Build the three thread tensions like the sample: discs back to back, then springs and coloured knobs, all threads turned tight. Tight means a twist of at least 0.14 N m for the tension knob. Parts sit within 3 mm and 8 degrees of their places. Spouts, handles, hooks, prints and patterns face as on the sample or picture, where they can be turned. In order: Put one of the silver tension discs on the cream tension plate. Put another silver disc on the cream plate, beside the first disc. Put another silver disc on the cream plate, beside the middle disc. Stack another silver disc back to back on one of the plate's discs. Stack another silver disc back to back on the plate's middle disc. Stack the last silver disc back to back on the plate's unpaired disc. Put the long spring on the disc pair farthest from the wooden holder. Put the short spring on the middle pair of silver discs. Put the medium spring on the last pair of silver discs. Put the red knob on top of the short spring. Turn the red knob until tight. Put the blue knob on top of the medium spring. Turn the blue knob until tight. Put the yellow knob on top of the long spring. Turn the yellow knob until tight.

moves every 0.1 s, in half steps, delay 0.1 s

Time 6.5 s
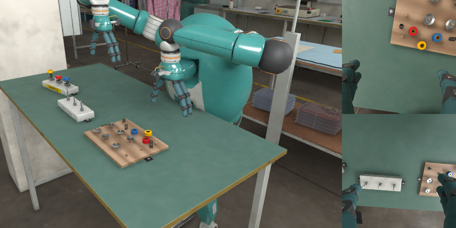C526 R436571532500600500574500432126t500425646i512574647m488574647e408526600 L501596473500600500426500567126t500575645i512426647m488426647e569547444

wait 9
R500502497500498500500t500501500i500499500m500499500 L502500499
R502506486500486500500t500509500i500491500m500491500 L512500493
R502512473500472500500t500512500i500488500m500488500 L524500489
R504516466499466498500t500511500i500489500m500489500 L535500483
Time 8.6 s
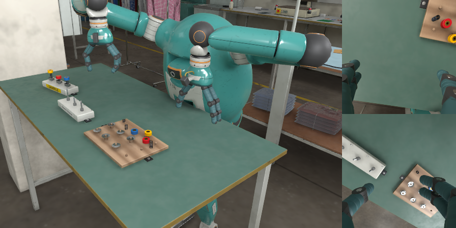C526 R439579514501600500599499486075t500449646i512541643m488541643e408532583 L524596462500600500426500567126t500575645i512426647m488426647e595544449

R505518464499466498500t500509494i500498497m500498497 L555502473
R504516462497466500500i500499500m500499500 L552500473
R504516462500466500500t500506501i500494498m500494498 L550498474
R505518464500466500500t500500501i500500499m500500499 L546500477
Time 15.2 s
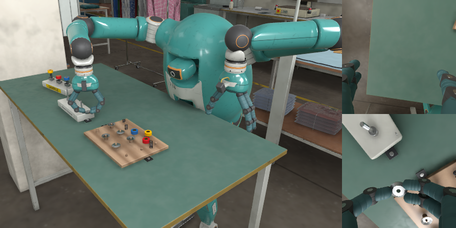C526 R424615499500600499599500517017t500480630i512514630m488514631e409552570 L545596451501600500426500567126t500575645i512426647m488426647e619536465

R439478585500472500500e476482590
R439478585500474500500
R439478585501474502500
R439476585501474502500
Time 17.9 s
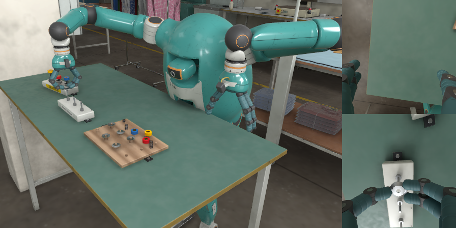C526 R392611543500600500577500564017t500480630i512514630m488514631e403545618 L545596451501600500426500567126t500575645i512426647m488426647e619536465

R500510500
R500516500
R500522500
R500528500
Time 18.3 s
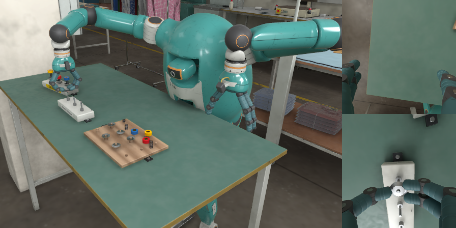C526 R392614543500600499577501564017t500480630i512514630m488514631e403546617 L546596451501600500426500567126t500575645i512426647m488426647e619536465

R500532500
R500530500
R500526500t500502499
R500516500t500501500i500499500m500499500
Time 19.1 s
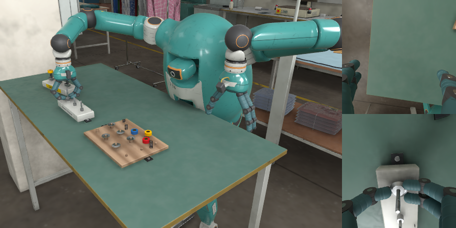C526 R392622543500600500577500564018t500480630i512514631m488515631e403550617 L545596451501600500426500567126t500575645i512426647m488426647e619536465

Rt500494500i500509500m500509500
Rt500496500i500508500
Rt500499500
hold
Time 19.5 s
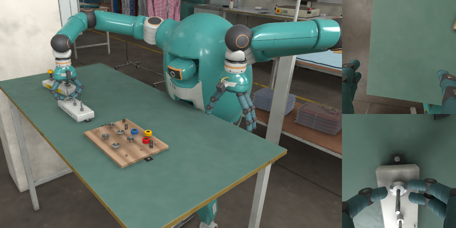C526 R392622543500600500577500564032t500474630i512523631m488523631e403550617 L545596451501600500426500567126t500575645i512426647m488426647e619536465

hold
R500484500t500499500i500501500m500502500
R500466500500502500500
R503452498500510500500m500501500
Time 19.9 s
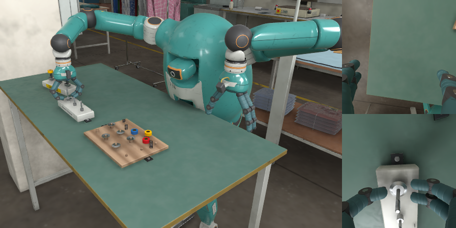C526 R392621543500600500577500564035t500474630i512525631m488525631e403549617 L545596451501600500426500567126t500575645i512426647m488426647e619536465

R508446491500518500500
R520456480502526499500
R533470467502532499500e498484471
R538486461500536500500e496494462
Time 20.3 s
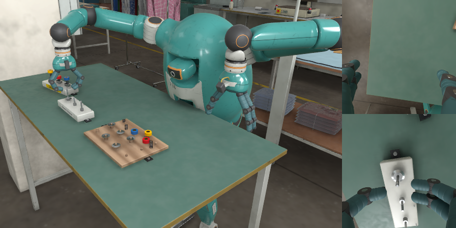C526 R395611541500600500584500554036t500473630i512526631m488526631e403546616 L546596451501600500426501567126t500575645i512426647m488426647e619536465

R541496458500536500500e496500465
R542504460500536500500
R541504458500536500500
R541506458502536499500
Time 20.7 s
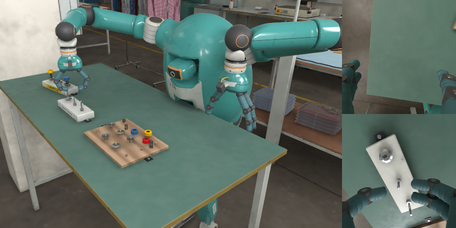C526 R403609532500600500596501529036t500473630i512526631m488526631e402545607 L545596451501600500426501567126t500575645i512426647m488426647e619536465

R541504458500536500500
R541504458500536500500
R542506460499536498500
R541506461499536498500
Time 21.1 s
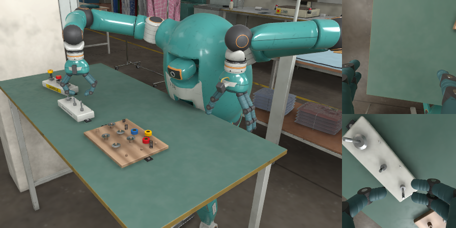C526 R413610523500600500600500502036t500473630i512526631m488526631e402547597 L545596451501600500426501567126t500575645i512426647m488426647e619536465

R541504458500536500500e506500452
R541504458500536500500e509496450
R541506458500536500500e511498451
R541504458500536500500
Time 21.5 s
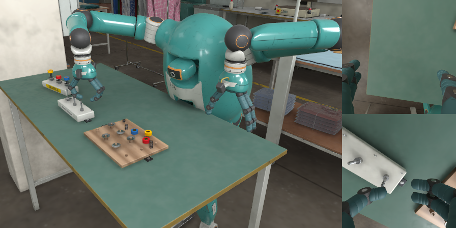C526 R422611514500600500597500475036t500473630i512526631m488526631e404547587 L545597451501600500426501567126t500575645i512426647m488426647e619536465

R541506458500536500500
R541504458500536500500
R541506458500536500500
R541506458499536498500
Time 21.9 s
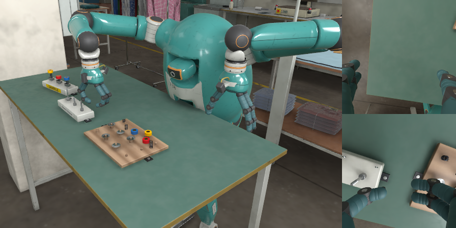C526 R431612505500600500586500450036t500473630i512526631m488526631e407548576 L545596451501600500426501567126t500575645i512426647m488426647e619536465

R541504458499536498500
R542504460500536500500
R542504460500536500500e526496452
R541506458500536500500
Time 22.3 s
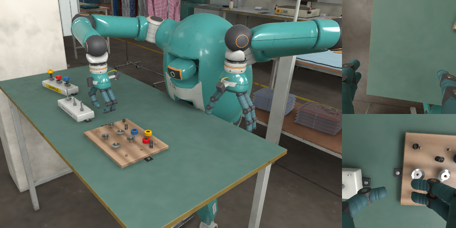C526 R440613496500600500569500428036t500473630i512526631m488526631e411549565 L545596451501600500426501567126t500575645i512426647m488426647e619536465

R541504458500536500500
R539506459500536500500
R541508458498536501500
R541516461498536501500
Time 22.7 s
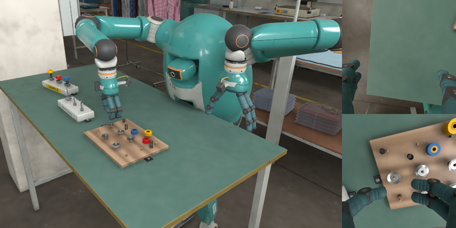C526 R449615487500600501547500412036t500473630i512526631m488526631e418549554 L545596451501600500426501567126t500575645i512426647m488426647e619536465

R538522464500536500500
R525528473499532498500
R515530486499524498500
R506522495500514500500
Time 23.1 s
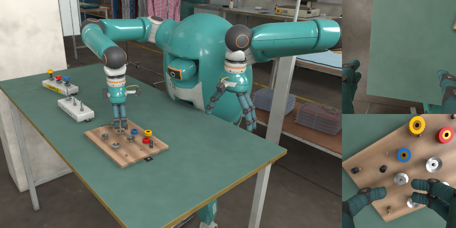C526 R457619479500600500523500403036t500473630i512526631m488526631e425552546 L546596451501600500426501567126t500575645i512426647m488426647e619536465

hold
hold
hold
R498508501e498498504
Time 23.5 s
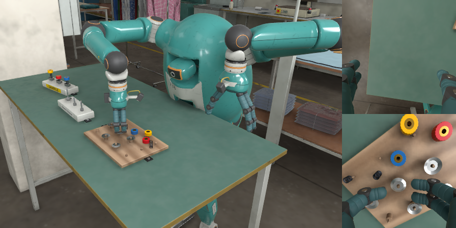C526 R458622479500600500516500401036t500473630i512526631m488526631e425554545 L546596451501600500426500567126t500575645i512426647m488426647e619536465

R497518500e500502500
R499520498
R500520500
R500512500
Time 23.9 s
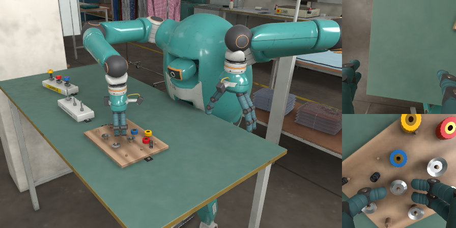C526 R457625479500600500517500401036t500473630i512526631m488526631e425555545 L545597451501600500426500567126t500575645i512426647m488426647e619536465

hold
hold
Rt500505500i500496500m500496500
Rt500506500i500495500m500495500
Ri500495500m500495500
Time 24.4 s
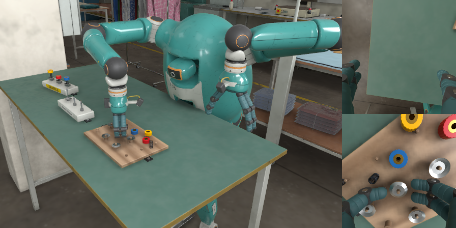C526 R457627479500600500517500401033t500475630i512525631m488525631e425555545 L545596451501600500426500567126t500575645i512426647m488426647e619536465

Ri500495500m500495500
Rt500502500i500495500m500495500
Ri500495500m500495500
Rt500503500i500495500m500495500
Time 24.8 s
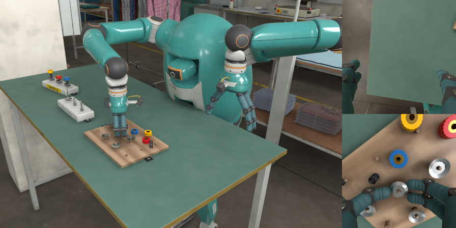C526 R457626479500600500517500401023t500479630i512519631m488519631e425555545 L545596451501600500426500567126t500575645i512426647m488426647e619536465

Rt500504500i500495500m500495500
Rt500499500i500498500m500495500
Rt500500499m500499500
Rt500501498i500499499m500499499
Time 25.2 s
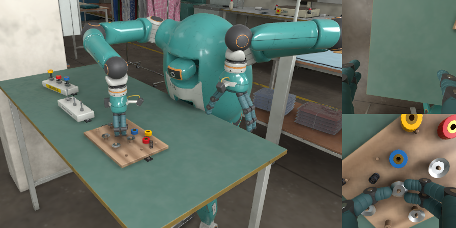C526 R457626479500600500517500401018t500480630i512515631m488515631e425555545 L546596451501600500426500567126t500575645i512426647m488426647e619536465

Rm500501499
Rt500503499i500498499m500499499
hold
hold
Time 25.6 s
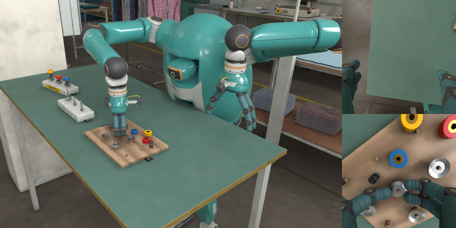C526 R457626479500600500517500401017t500480629i512515630m488515630e425555545 L545596451501600500426500567126t500575645i512426647m488426647e619536465

R500490500
R497480502500496500500
R489474511500482500500
R477476523500470500500
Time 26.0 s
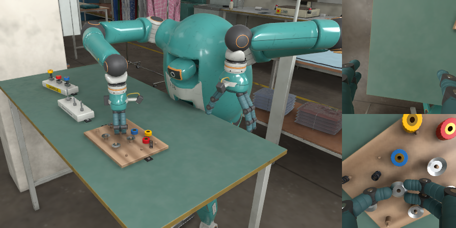C526 R457624479500600500520500402017t500481629i512515630m488515630e425554546 L546596451501600500426500567126t500575645i512426647m488426647e619536465

R471480528499464498500
R468486530500462500500
R464490532500462500500
R466490534500462500500e474488538
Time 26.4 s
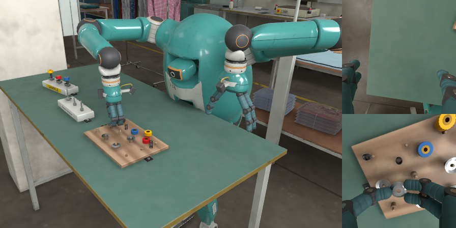C526 R450620485500600500546500411017t500481629i512515630m488515630e420552552 L545596451501600500426500567126t500575645i512426647m488426647e619536465

R466490534500462500500
R466490531500464500500
R467494533500464500500
R464490532500462500500
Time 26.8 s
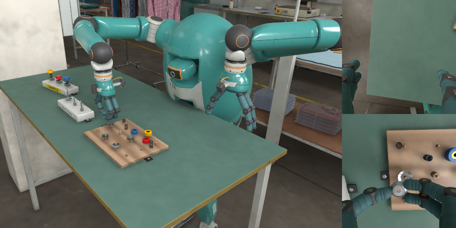C526 R443618493500600500569499427017t500481629i512515630m488515630e414551560 L546597451501600500426500567126t500575645i512426647m488426647e619536465

R464492532501464502500
R467492533501464502500
R467490533500462500500
R464490532500462500500
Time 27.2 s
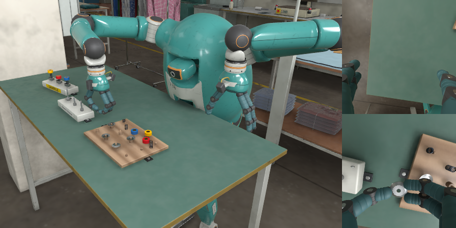C526 R435616500500600500586500449017t500481629i512515630m488515630e409550569 L545596451501600500426500567126t500575645i512426647m488426647e619536465

R464492532500464500500e486488538
R467492533502464499500
R467490533500462500500
R466492534500462500500
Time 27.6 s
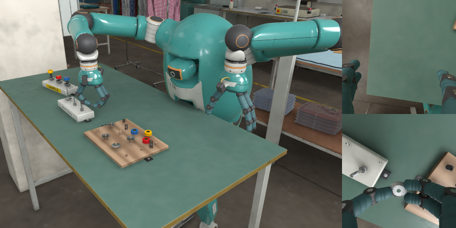C526 R428614507500600500597500475017t500481629i512515630m488515630e406548577 L546596451501600500426500567126t500575645i512426647m488426647e619536465

R464492532500462500500
R466490531500464500500
R466490531500464500500
R466492534500462500500
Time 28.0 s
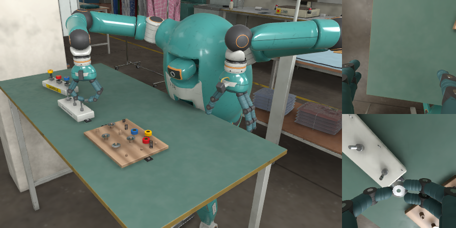C526 R420612514500600500600500503017t500481629i512515630m488515630e404548586 L545596451501600500426500567126t500575645i512426647m488426647e619536465

R466492534500462500500
R464490532500462500500
R466492531501462502500
R467492533501462502500e498492534
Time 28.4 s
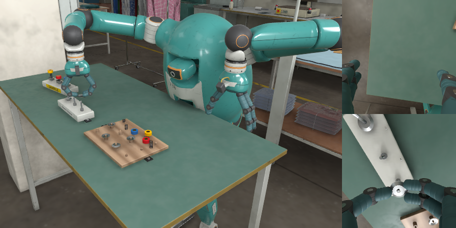C526 R412610521501600500595499532017t500481629i512515630m488515630e402547595 L545596451501600500426500567126t500575645i512426647m488426647e619536465

R466492534500462500500e499492538
R466496531500464500500e500496536
R470504526500468500500e501496527
R477512520500474500500e500500520
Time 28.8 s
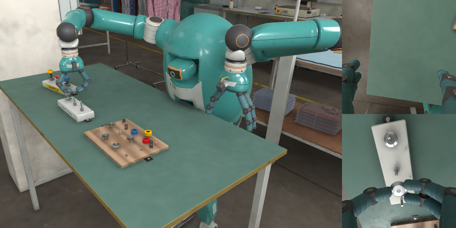C526 R405609528500600500582500557017t500481629i512515630m488515630e402546602 L546596451501600500426500567126t500575645i512426647m488426647e619536465

R489508511500486500500e500502513
hold
hold
hold
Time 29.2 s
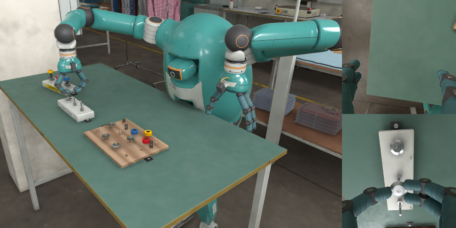C526 R403610531500600500577499564017t500481629i512515630m488515630e402546605 L545596451501600500426500567126t500575645i512426647m488426647e619536465

R502508499
R502516499
R502520499
R502520499
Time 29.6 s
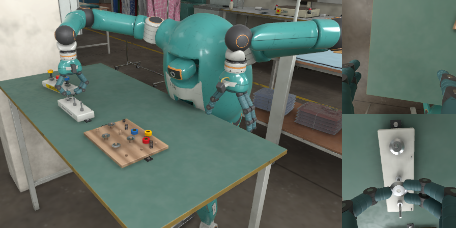C526 R403612530500600500577500564017t500481629i512515630m488515630e402547605 L545596451501600500426500567126t500575645i512426647m488426647e619536465

R502516499
R500512500
R500510500
R500510500
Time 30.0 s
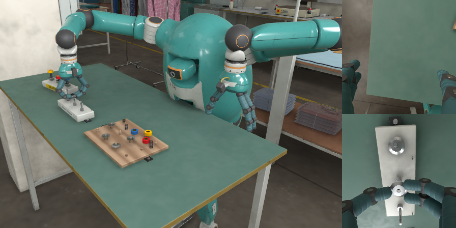C526 R403616530500600500577499564017t500481629i512515630m488515630e402548605 L545596451501600500426500567126t500575645i512426647m488426647e619536465

R500516500
R500522500
R500524500
R500522500t500501500
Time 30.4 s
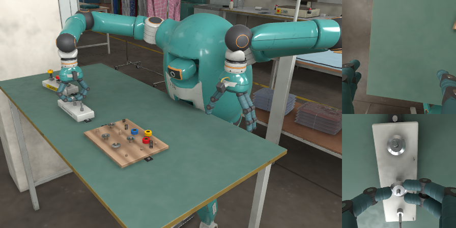C526 R403620530500600500577499564017t500481629i512515630m488515630e401551604 L545596451501600500426500567126t500575645i512426647m488426647e619536465

R499516498i500499500m500499500
Rt500499500i500501500m500501500
R500502500t500498500i500503500m500503500
Rt500496500i500504500m500504500
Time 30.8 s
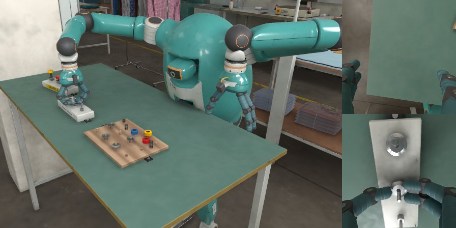C526 R403622530500600500577500564018t500480630i512515631m488515630e401552604 L545596451501600500426500567126t500575645i512426647m488426647e619536465

Rt500495500i500506500m500506500
Rt500494500i500508500m500508500
Rt500496500i500507500m500507500
Rt500498500
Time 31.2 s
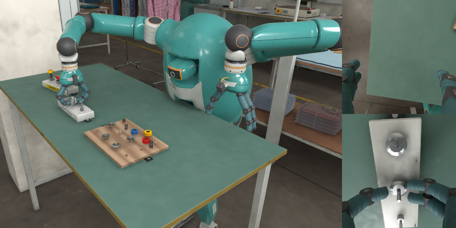C526 R403622530500600500577500564030t500475630i512522631m488522630e401552604 L545596451501600500426500567126t500575645i512426647m488426647e619536465

hold
hold
R504488495500504500500t500499500i500501500m500501500
R510478487500510500500i500501500m500501500
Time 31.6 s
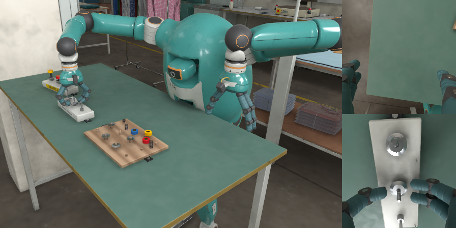C526 R403622530500600500577499564035t500473630i512525631m488525630e401552604 L545596451501600500426500567126t500575645i512426647m488426647e619536465

R526480465500516500500
R542490443500520500500i500501500m500501500
R552496427500522500500e507502424
R559498419500522500500e512500415
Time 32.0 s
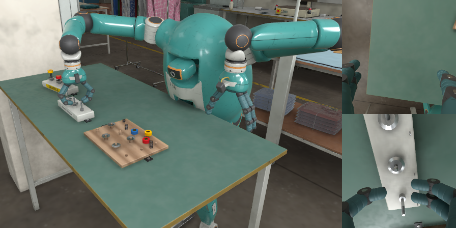C526 R410619521500600500585500553036t500473629i512526631m488526631e402551597 L545596451501600500426501567126t500575645i512426647m488426647e619536465

R562500417500522500500
R561502418500522500500
R561500415500522500500
R561500415500522500500
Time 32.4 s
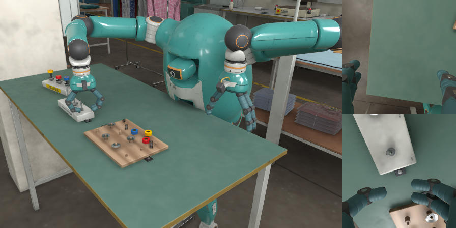C526 R423619503500600500592499538037t500472629i512526631m488526631e405553578 L545596451501600500426501567126t500575645i512426647m488426647e619536465

R561502415498522501500e541504413
R561500415498522501500e548500415
R562502417500524500500e557504416
R561500415499524498500e563506418
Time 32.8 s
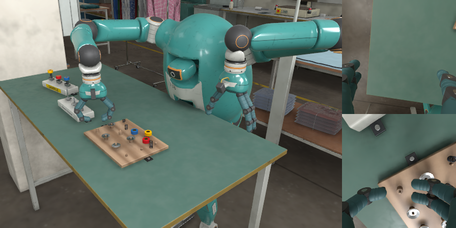C526 R437619484500600501598500522037t500472629i512526631m488526631e415554558 L545596451501600500426501567126t500575645i512426647m488426647e618536465

R561502415498522501500e571508422
R561502418498522501500e578508425
R559502422498522501500e583506431
R550506431498522501500
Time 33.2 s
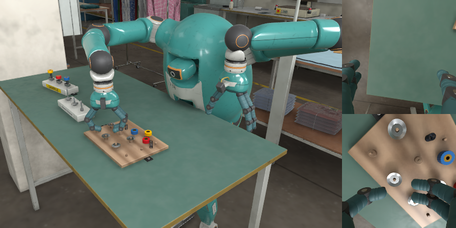C526 R450619466500600501600500504037t500472629i512526631m488526631e431555541 L545596451501600500426501567126t500575645i512426647m488426647e619536465

R533512452498518501500
R518516471498516501500
R507512487
R502504496499502498500
